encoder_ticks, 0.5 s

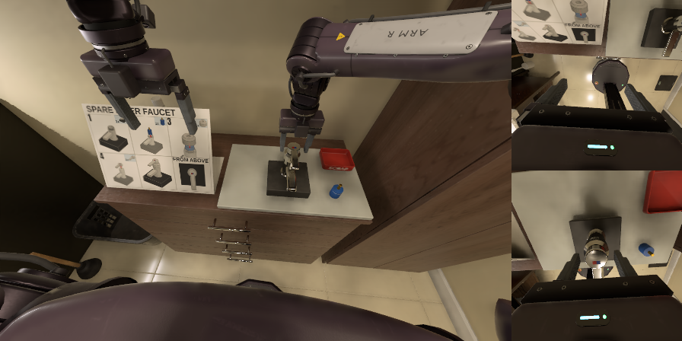R joints 125 11 -122 82 -71 37 -26, 536 -59 185, -1 0 -100, 5 -100 0, 64. L joints -7 146 40 112 -82 60 142, 383 226 356, 0 0 -100, 0 -100 0, 110. Torso joints 703. Base. Camera 131 11 558, 62 8 -78, 13 -99 0
3469,2172,664,2976,1235,2474,1754,64,1964,3713,2508,3320,1112,2725,3661,110,703,0,0,2048

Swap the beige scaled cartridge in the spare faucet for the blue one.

3469,2172,665,2978,1236,2472,1756,24,1963,3714,2509,3319,1112,2725,3661,110,703,0,0,2048
